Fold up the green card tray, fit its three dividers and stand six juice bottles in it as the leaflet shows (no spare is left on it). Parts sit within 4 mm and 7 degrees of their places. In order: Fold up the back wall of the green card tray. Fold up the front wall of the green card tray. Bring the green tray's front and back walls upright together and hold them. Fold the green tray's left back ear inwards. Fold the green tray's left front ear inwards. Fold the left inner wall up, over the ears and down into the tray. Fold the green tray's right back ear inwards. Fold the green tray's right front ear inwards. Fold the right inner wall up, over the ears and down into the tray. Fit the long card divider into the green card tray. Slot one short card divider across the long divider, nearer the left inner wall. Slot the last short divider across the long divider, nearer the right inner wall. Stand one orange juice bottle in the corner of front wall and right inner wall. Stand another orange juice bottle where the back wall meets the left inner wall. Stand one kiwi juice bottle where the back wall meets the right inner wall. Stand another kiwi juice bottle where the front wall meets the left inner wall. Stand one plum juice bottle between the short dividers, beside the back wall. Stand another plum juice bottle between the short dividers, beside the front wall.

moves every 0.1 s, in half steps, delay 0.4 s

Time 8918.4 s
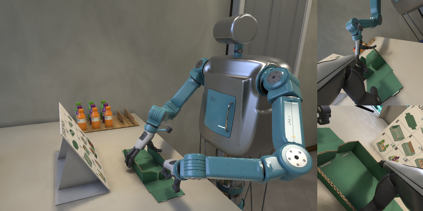C516 R489632481514599510418517446096t515463605i522630607m504630608e520595559 L515627431484595526547531417028t516483607i516423608m506456574e601585398

R510530503496504512500 L532528503494502495500
R512530504496504513500 L538538501491502496500
R513532502 L531540500491502496500
R509536500 L517540502
R507538499 L506538501
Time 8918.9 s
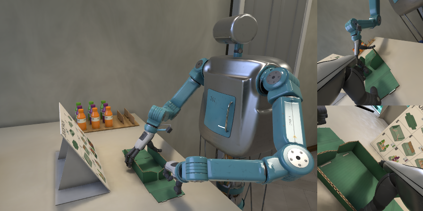C516 R490632481514599510418517446096t515463605i521630607m504630608e520595559 L518629431486596526547529417028t516483607i516423608m506456574e602585398

R507538499 L497526505
R507538499 L492514512
R507538499495504511500 L488508514
Rt510514509 L490508515
Ri501499501 L492506512t501501500
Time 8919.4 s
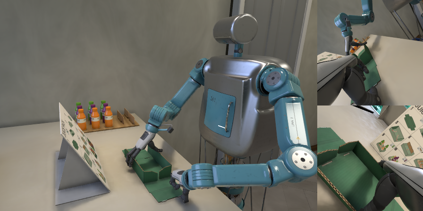C516 R490632481513599509418516446096t515463605i521630607m504630608e521595560 L524639432488597521547524415028t516483607i516423608m506456574e607586399

L491508513
hold
L495508511t500498499
hold
Lt500496499
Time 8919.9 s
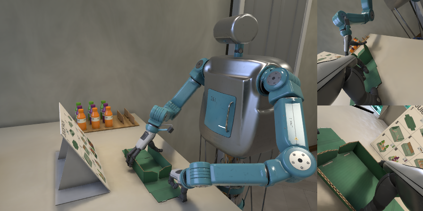C516 R490632481513599509418516445096t515463605i521630607m504630608e521595560 L522639434488597520547523415029t516484607i516423608m506456574e606587400

hold
L494506513
L493504514t499495498
Rt511515508 L491496518
L490486520
Rt510515509i501499500 L488476523t500494498
Rt510515509 L487468527t500493497
L484466532t499492496
L482468536t499490495
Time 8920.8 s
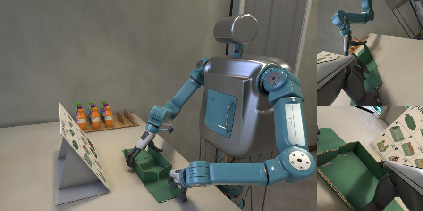C516 R490632481513599509418516445096t514462605i521630607m504630608e521595560 L522639434489597519547522415031t516485608i516423608m506456574e605587400

Ri501500501 L482474536t499490495
L482480531t499490495
Ri500500501 L484488514
L486492484506500501500
Rt509516509 L488494462510500503500t499502501
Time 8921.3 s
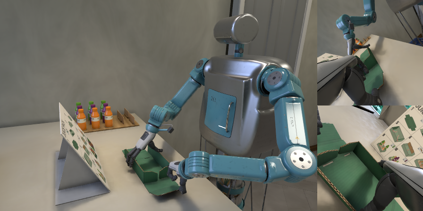C516 R491632481513599509418516445096t514463605i521629607m504630608e521595560 L521631436488597519547523415031t517486607i516423608m506456574e605585398

Ri499498501 L490504453511500505500t500506503
L492512462509500504500t500507503
Ri499498501 L495510479505500503500
Rt509516510
hold
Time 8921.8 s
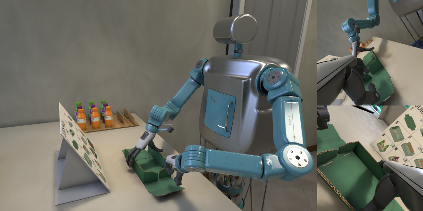C516 R491632481513599509418516445096t516462604i522631607m504630608e521595560 L518626437488597522547525415021t516475603i516423608m506456574e602585398

hold
Lt500501501i499499502
Rt509516510 Lt502505508i499493510
Lt503514515i498483516
Lt498523516i499477514
Lt497523510i501483507
Rt509517510 Lt499517502
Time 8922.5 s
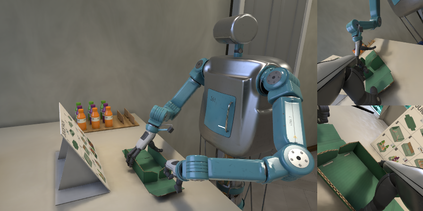C516 R491632481513599509418516445096t515462605i521630607m504630608e521595560 L517627432485595527546531417028t516483606i516423608m506456574e603585398

Lt500507499i501496499
Lt500503499
hold
Rt508517510 Lt500494501i500503501
L496506496507502504500t500488501i500510501
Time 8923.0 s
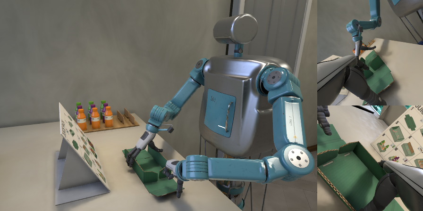C516 R491632481513599509418516445096t515462605i521630607m504630608e521595560 L517627432485595527546531417065t515507624i515398625m506456574e603585398

R504536500 L493510492514502507500t500484501i500512501
R502534501 L490516488520504510500t500487500i500511500
L490520488523504512500t500495500i500505500
L489516495523504512500t500496500i500506500
R504532502i499500501 L490510502520502510500t500495500
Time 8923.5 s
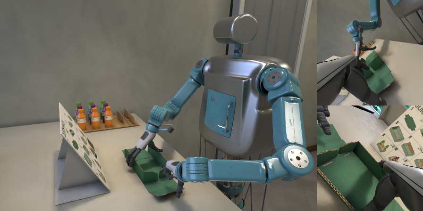C516 R491632481513599509418516445096t515463605i521630607m504630608e521595560 L517627431483594530545535417059t516504624i515402626m506456574e602585399

Rt508517510 L487506513520500510500t500489500i500508500m500500498
L484504523521500511500t500498500i500502500m500500501
L484502528521500511500t500502500m500500501
Ri500498501 L483498525520500510500t499505500m500500501
Rt507515509 L487492522516500508500t499504500e489506513
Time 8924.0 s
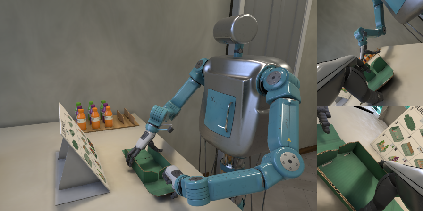C516 R490632481513599509418516445096t515464605i521630607m504630608e521595560 L514630431475584548538554425042t516492624i516413625m506456574e599589404

L487482521513500506500e495502506
Rt507514508 L487468521t500502500e501500498
L486454524
Rt507513508i500499500 L480450530t500498500
L478454536t501495500
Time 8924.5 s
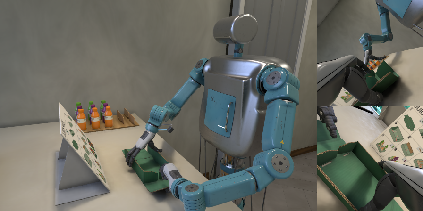C516 R490632481513599509418515446096t515464606i521630607m504630608e521595560 L511628439468572562532569435043t515494624i515414625m506456574e596593410

L476460544t500494500
L474470547t500494500
Rt507512507 L473480545t500494500
L477488538
L485494521
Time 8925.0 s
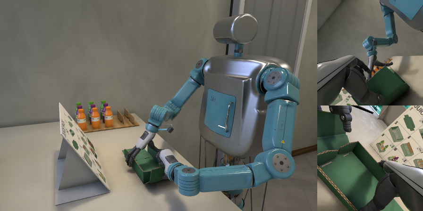C516 R490632481513599509417515446096t515464606i521629607m504630608e521595560 L507616446468571562532570436046t515497624i515414625m506456574e596593409

Rt507511507i500500501 Lt500496501
L497502501t500497501
L498502499
Rt507511507
Rt507511507 L499502497i500503500
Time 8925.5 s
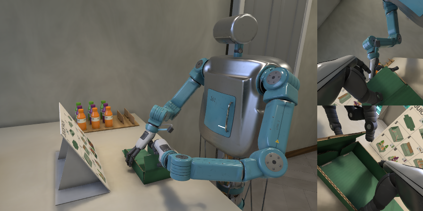C516 R490632481513599509417515446096t515464606i521629607m504630608e521595560 L502612455468571563532570436042t515492624i515414625m506456574e592593411

L507496481t501494500i500508500
Ri500498501 L518490460t501491499i500512500
L529490438499500497500t500491499i499512500
Rt506511507 L534494428496498496500t500491500i500510500e535480462
L539500423489494495500t500496499i500505499e542476456
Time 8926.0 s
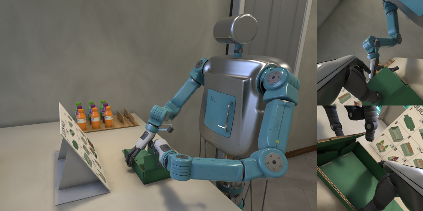C516 R490632481513599509417515446096t515463605i521631607m504630608e521595560 L502612455468571563532570437040t515490625i515415625m506456574e592593411

L541508422486492493500t500493499i501507498m500500498
L543518423485492490500t501492499i501508499m500500497
L539524426487492491500t500501501i500498501m500500501
L532540440492492494500t500499501i499498501m500500502
L522556457t500492499i500507499m500500501
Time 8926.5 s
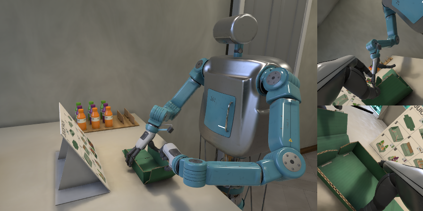C516 R490632481513599508417515446096t515463605i521630607m504630608e521595560 L511610438468575558536566434021t515479624i515430625m506456574e600589403

L505562485504500502500t500499500i499500500m500500501
R504534502 L490558506508504506500t499500500
L479538528513508506500
L471516544514510507500t500502500
L467502553513510506500
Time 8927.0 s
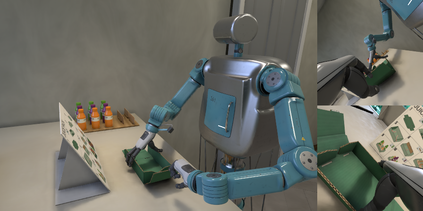C516 R490632481512599508417515446096t515463605i521630607m504630608e521595560 L520620423469581550543559432011t516472624i516436625m506457574e609587399

L468494555511508505500
L468480555507506504500e478506513
Rt505512508 L469472554e487502507
L469474554
L467484557
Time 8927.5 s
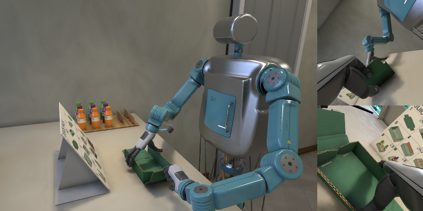C516 R490632481513599509417515446096t515463605i521630607m504630608e521595560 L514625433468572561534569436015t515475624i515432625m506457575e600592406

L468504555i500498501
L471522548
L480528535495500497500
Ri500498501 L487524521487500494500i500498500
L490514511477500488500
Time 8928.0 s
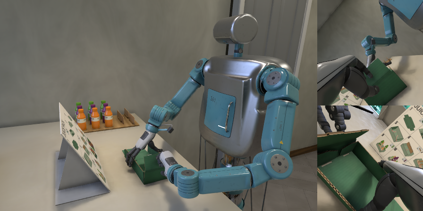C516 R490632481513599509417515446096t515463605i521630607m504630608e521595560 L507620448468571563532571437015t515475624i515433625m506457575e595594410

L491510509470500485500t500498501
L492508507466500483500t500498500i500504499m500500499
Rt506513508 L493506505467500481500t500493499i501508499m500500498
Ri501500501 L492506503467498481500m500500497e478468473
L492506503464498482500m500500497
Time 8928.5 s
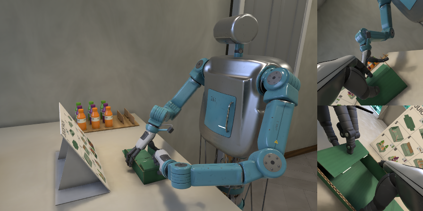C516 R490632481513599509417515446096t514463605i521629607m504630608e521595560 L503624454473579554535561429018t516477624i515431625m506457575e592594413

L494508504464500482500i500503499m500500497
Ri500499501 L494508504466500483500t499494499i500504499m500500497
L494510504468500484500m500500497
L493510505466500483500t499497499i499501500m500500497
Ri500498501 L493512505467500481500t499498500i499498501
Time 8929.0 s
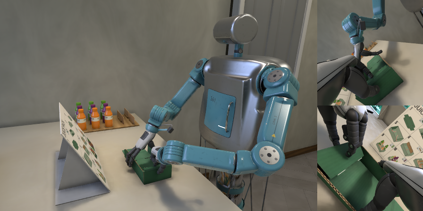C516 R490632481513599509417515446096t515463605i522630607m504630608e521595560 L503625454486595527543530415014t516475624i516436625m506457571e587587406

L493514505467500481500t499500500
L494514504467500481500i500497501m500500501
Ri499499501 L496512503466500483500m500500502
L496512503471500486500t500499500m500500503
L497510501480500490500t500500501m500500503
